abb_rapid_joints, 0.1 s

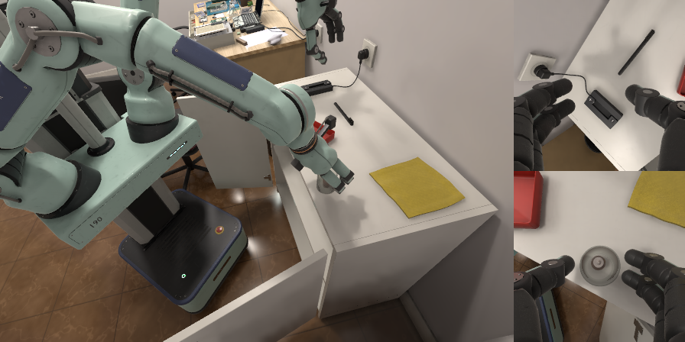R joints -50 68 -35 71 35 51 8, 662 241 871, 16 43 -89, 94 -34 0, 64, tips 0 -44 177, 15 42 178, -15 42 178. L joints 27 5 -5 109 -50 39 66, 500 620 1017, 31 33 -89, -5 -93 -36, 68, tips 0 46 176, 15 -45 178, -15 -45 178. Torso joints 460. Camera 795 -165 1362, -45 49 -74, 83 55 -14
T_ROB_R: MoveAbsJ [-50.1,68.3,-35.2,71.4,35.1,50.8,7.7], vmax, fine, tool0;
T_ROB_R: g_MoveTo 63.9;
T_ROB_R: Set_thumb [0.0,-44.2,176.7];
T_ROB_R: Set_index [15.2,42.2,178.1];
T_ROB_R: Set_middle [-15.2,42.2,178.1];
T_ROB_L: MoveAbsJ [27.0,5.2,-4.8,108.7,-50.0,38.8,66.3], vmax, fine, tool0;
T_ROB_L: g_MoveTo 68.3;
T_ROB_L: Set_thumb [0.0,45.9,176.3];
T_ROB_L: Set_index [15.2,-44.7,178.0];
T_ROB_L: Set_middle [-15.2,-45.0,177.8];
Set_torso [460.2];

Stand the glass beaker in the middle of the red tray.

T_ROB_R: MoveAbsJ [-49.9,68.5,-34.9,71.5,35.4,50.2,7.5], vmax, fine, tool0;
T_ROB_R: g_MoveTo 59.8;
T_ROB_R: Set_thumb [0.0,-41.9,176.7];
T_ROB_R: Set_index [15.2,40.8,178.1];
T_ROB_R: Set_middle [-15.2,40.8,178.1];
T_ROB_L: g_MoveTo 69.0;
T_ROB_L: Set_thumb [0.0,46.2,176.3];
T_ROB_L: Set_index [15.2,-45.0,178.1];
T_ROB_L: Set_middle [-15.2,-44.7,177.8];
